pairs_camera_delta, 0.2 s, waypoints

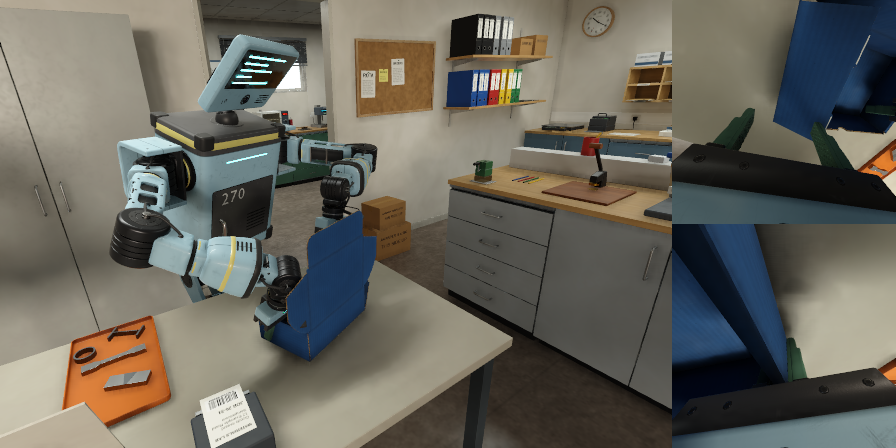R -169 285 914, -26 81 53, -57 31 -76, 9. L -20 96 1089, -8 97 21, -58 12 -81, 79. Base. Camera 607, -5 -93 -35

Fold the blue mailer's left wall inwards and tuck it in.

R: position x=-3 y=+8 z=+3 rotation rx=+1.1 ry=-0.7 rz=+1.8 grip=-1 | L: position x=-18 y=+49 z=-14 rotation rx=+3.0 ry=-0.6 rz=+6.3 grip=-18 | base forward=+0 left=+0 turn_left=+0.0
